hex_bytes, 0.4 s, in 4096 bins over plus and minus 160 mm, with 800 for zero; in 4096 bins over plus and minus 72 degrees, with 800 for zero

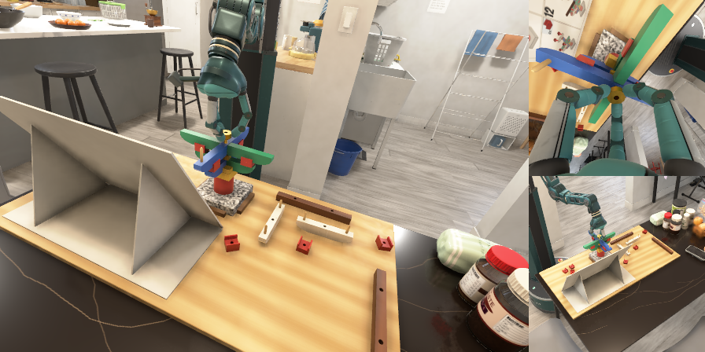R -60 245 558, 9 99 8, 37 -11 92, 22, tips 0 -20 151, 16 9 151, -17 10 151. Base. Camera 444, 6 54 84, 99 -12 0

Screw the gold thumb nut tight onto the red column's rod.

8057F2868800800800F34800800800800800800800800800800800800
